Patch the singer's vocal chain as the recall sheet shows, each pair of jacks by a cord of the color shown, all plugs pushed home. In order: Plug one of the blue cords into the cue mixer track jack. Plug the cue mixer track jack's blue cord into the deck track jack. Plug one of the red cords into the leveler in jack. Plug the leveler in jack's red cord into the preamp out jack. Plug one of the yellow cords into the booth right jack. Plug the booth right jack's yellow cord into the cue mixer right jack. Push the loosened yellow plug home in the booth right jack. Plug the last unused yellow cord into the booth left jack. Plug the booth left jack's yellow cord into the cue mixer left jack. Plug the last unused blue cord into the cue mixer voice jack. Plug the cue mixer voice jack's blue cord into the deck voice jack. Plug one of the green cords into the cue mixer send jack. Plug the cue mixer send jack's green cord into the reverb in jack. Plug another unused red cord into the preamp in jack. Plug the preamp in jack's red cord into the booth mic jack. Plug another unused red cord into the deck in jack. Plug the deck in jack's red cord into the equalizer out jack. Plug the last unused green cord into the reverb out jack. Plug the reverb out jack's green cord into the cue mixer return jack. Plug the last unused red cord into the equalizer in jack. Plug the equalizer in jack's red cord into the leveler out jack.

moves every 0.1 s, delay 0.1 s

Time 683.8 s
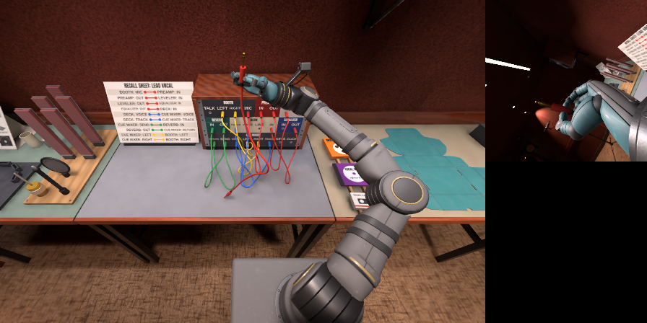C549 R497547347449451429417506556003t513528590i516547592m505538553e581588298 E500549

R529526511505516485500t501509495i501491495
R528524510505516484500t502508496i501492496
R527523509503516484500t502505498i501495498
R526522508502516483500t501505498
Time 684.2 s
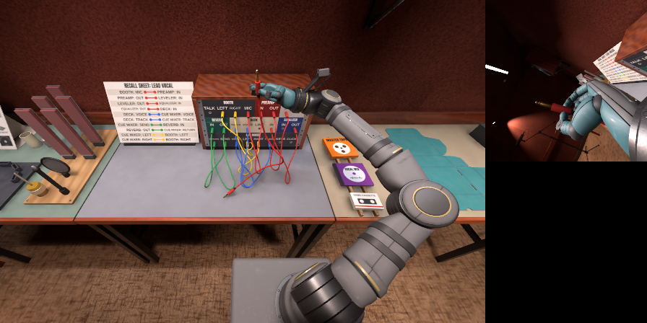C549 R506556351429465438431515570002t512528590i515547591m505538553e587584289 E500549

R526522508501517484500
R525521507500517484500
R525521507498517484500
R524520507497516484500
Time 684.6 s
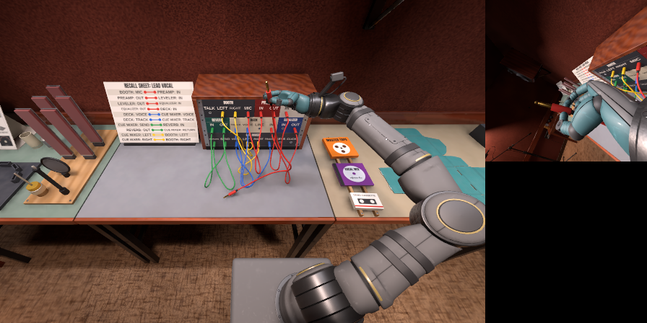C549 R514564354414481453449525582003t512528590i516548592m505538553e589578279 E500549

R523520507496516484500e497481474
R523520508495516484500e494481475
R522520508494516484500
R522520508493516485500
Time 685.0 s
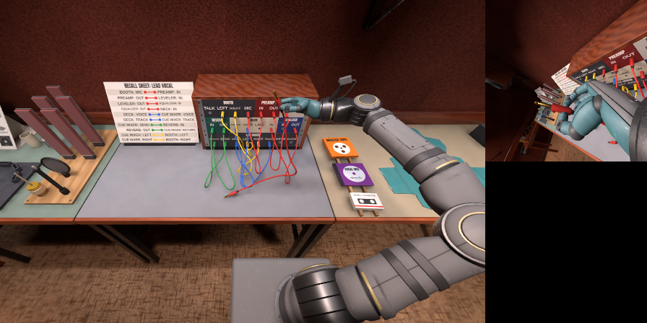C549 R522571357405495470470536588003t512528590i516548592m505538553e589572270 E500549

R521519508492516486500
R521520509491516487500
R521519510490516487500
R520520510489516488500
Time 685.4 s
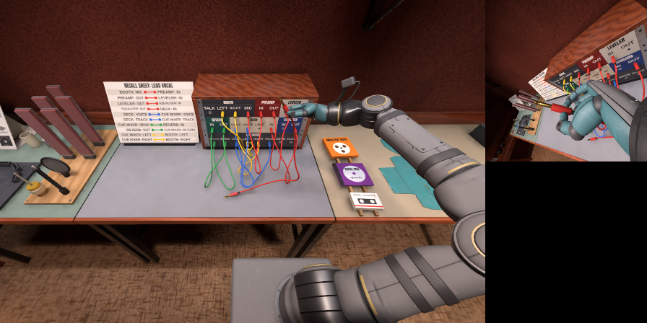C549 R529578360401509487493547588003t512528590i516548592m505538553e585565264 E500549

R519520511488517488500
R519520512487517489500
R518521513486517490500
R517520513487515492500
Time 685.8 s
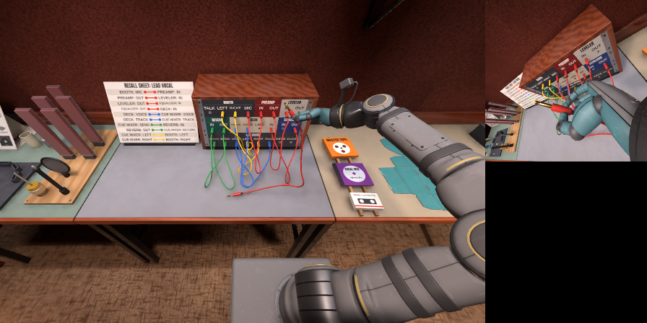C549 R535585364402522504516557580003t512528590i516548592m505538553e577558261 E500549

R512514510491511494500
R507507506495506497500t502505498
hold
hold
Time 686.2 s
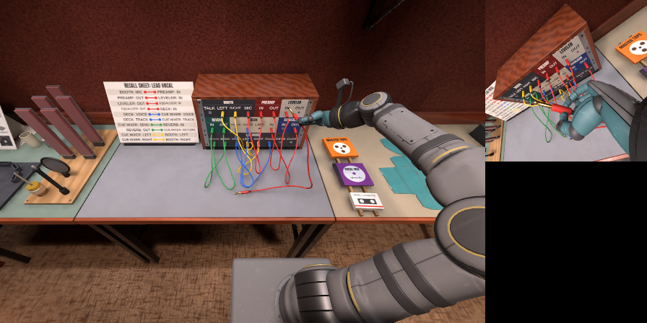C549 R540591368406530514531565570003t512528590i516548592m505538553e572555263 E500549

R500500500
hold
hold
R505507505495505498500
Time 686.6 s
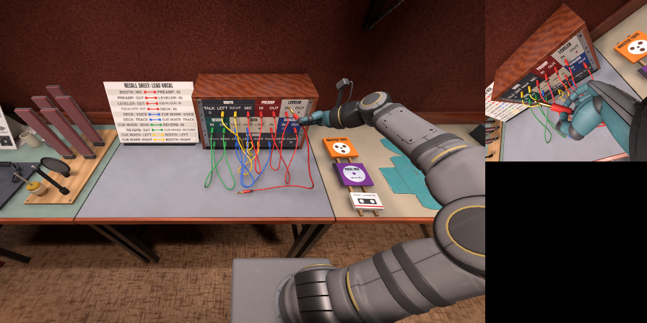C549 R540591368406530514531565569003t513528590i516548592m505538553e572554263 E500549

R511514510490510496500
R515520515486515495500
R517521517485516496500
R518522517484517497500t502506497i501493496
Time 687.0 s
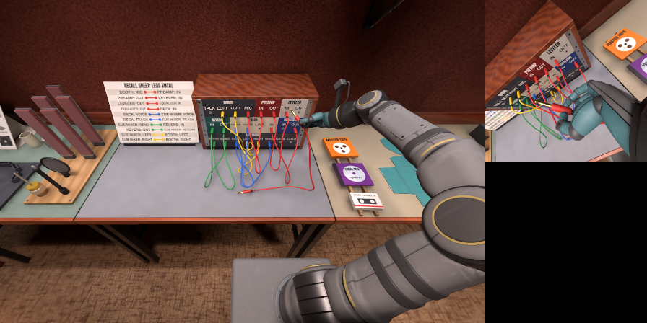C549 R544595371409535521541570558003t513528590i516548592m505538553e569553266 E500549

R519523518484517498500t501505498i500494497
R519525518484517498500t501506498i501493496
R519526519484517500500t501507497i501492495
R520527520484516501500t502508497i502491495
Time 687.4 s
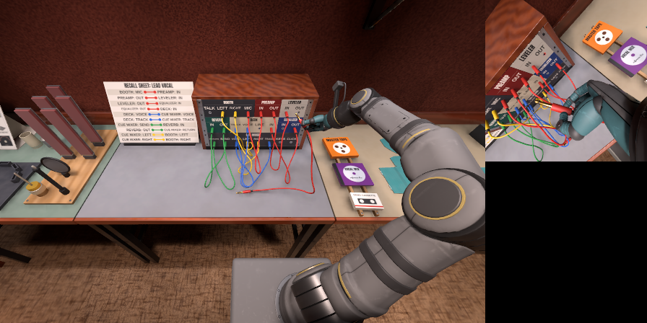C549 R550603377414542530551578536003t513528590i515547592m505538553e567554273 E500549

R521529522484516502500t502507497i502492496
R520533524484516503500t501505498i501495497
R516538526485516504500t501506498i500494497
R507545528487514504500t502507497i500493496
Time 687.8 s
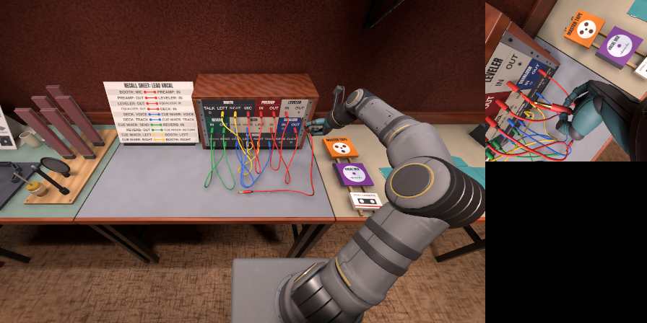C549 R557613384419545538553584512003t513528590i516547592m505538553e568559283 E500549

R497550529490511504500t502508496i501492495
R483553528494507502500t502510496i502491495e501530533
R474551525t502511495i502490494
R467545522i502489494
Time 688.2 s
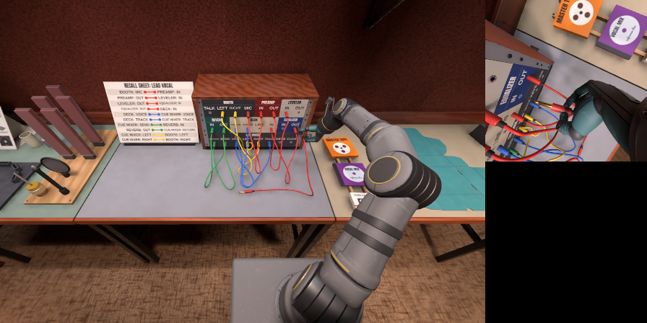C549 R555629394422547542550587496002t512528590i516547592m505538553e569569295 E500549

R467536519
R474524518t503511495i500490494
R484513518
R492506515t504508497i500492496
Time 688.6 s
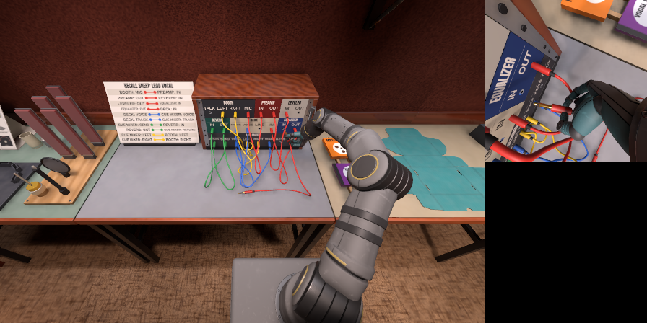C549 R546641400422547542550587496002t512528590i516547591m505538553e567576302 E500549

R496502512t503505498i500495498
R498501508
R499500506t502507498i501494497
Rt502508497i501493496
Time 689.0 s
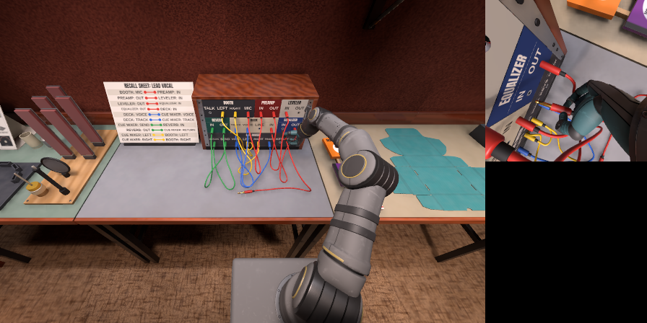C549 R544642404422547542550586496003t513528590i515547592m505538553e565580306 E500549

R500499502t502509496i502492495
Rt502510495i502490494
Rt502511495
Rt503512494i502489493
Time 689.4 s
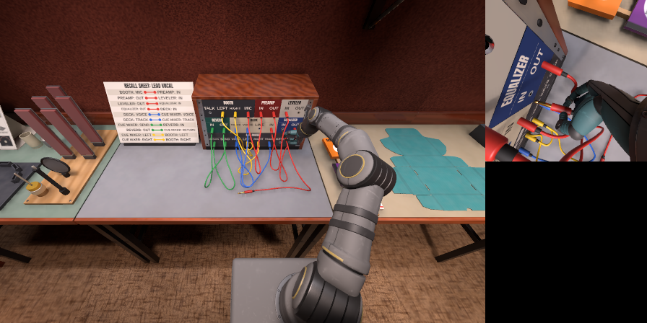C549 R544642405422547542550587496002t513528590i517547592m505538553e564581307 E500549

hold
hold
Rt502511495i502490494
Rt502512495i502489494
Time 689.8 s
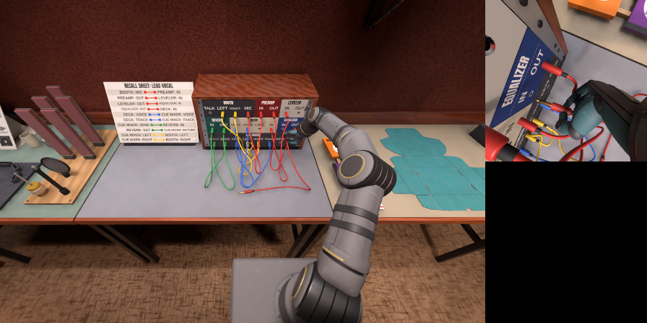C549 R544642405422547542550587496002t514528590i515547592m505538553e564580307 E500549

R500500500499502500500
R500499501497506500500
R500499501494510500500
R499499502493513500500
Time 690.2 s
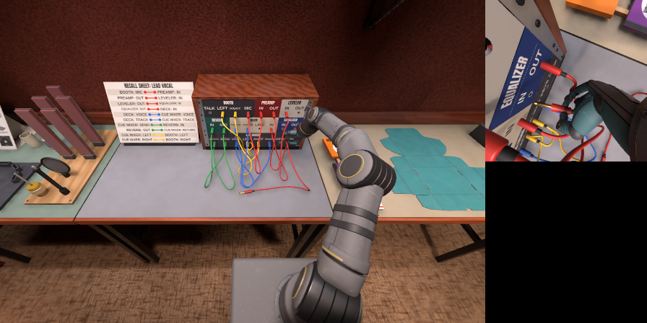C549 R544642405424547544550587493002t513529591i518547592m505538553e564580307 E500549

R500500503494512500500
R499500506
R500500509498503500500
R500500510
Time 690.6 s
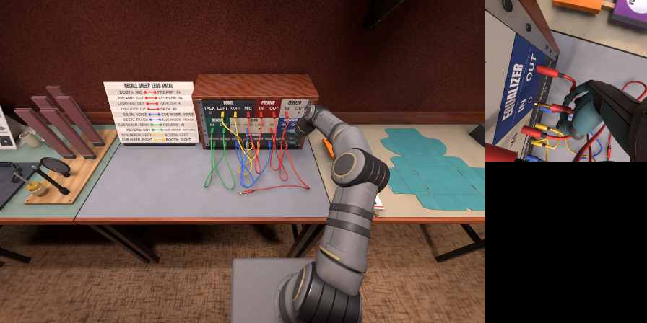C549 R544642406430550550548586481002t513529591i518547592m505538553e561580308 E500549

R501499509
R501499507
R501498506
hold
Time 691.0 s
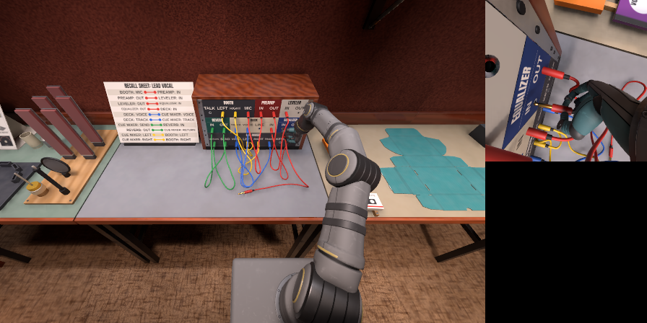C549 R544642408430551550548586480001t511529590i518547592m505538553e560583311 E500549

R500499505502500500500
R500499505504501500500
R500499505507502500500
R500499505509503499500
